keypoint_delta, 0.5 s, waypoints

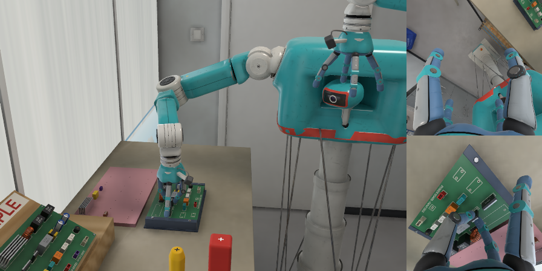R -85 601 1033, 2 100 6, -99 1 11, 3, tips 0 -7 123, 89 0 115, 0 9 123, -88 0 114. L 349 209 905, 0 100 0, -98 0 19, 126, tips 0 73 123, 73 0 123, 0 -73 123, -73 0 123. Base. Camera 1512, 1 35 94, 100 -2 0

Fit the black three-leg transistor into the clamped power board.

R500506500497500499506500498t500503498i503500498m500495497r500500500 L500500500500500500500500500 B500500500
